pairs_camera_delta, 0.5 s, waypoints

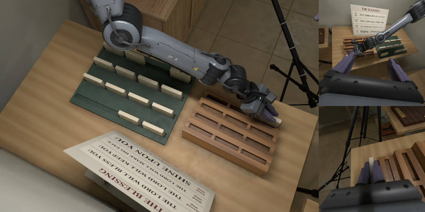R 374 35 924, 71 55 44, -47 84 -27, 13. L 362 -261 703, -58 68 46, -65 -72 25, 94. Base. Camera 998, -6 -34 -94

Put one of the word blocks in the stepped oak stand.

R: position x=+1 y=+6 z=+15 rotation rx=+0.0 ry=+0.1 rz=+0.0 grip=-13 | L: position x=+0 y=+0 z=+0 | base forward=+0 left=+0 turn_left=+0.0
